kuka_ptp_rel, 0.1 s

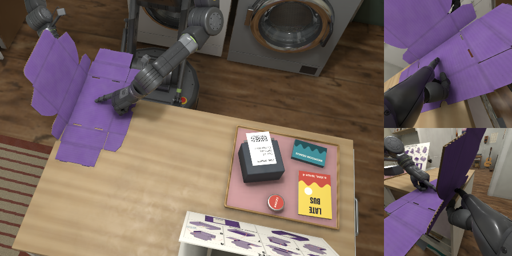R joints 2 46 -30 103 76 -24 7, 398 -153 830, 3 68 -73, 97 16 18, 0, tips 31 83 88, 27 143 97, 6 41 64, -9 38 58, -21 37 54. L joints 41 12 -40 63 59 -71 -55, 510 58 804, -1 8 -100, -20 98 8, 2, tips 31 -79 84, 29 -150 87, 6 -41 63, -10 -38 58, -22 -37 55. Torso joints 367. Base. Camera 1189 370 1988, -48 -5 -87, -19 98 5

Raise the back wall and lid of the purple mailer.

R: PTP_REL {A1 -0.23, A2 1.51, A3 0.52, A4 2.54, A5 -4.14, A6 -3.70, A7 4.04}
R: SET_index({index_x -0.6, index_y 1.4, index_z -0.7})
L: GRIP(0.0)
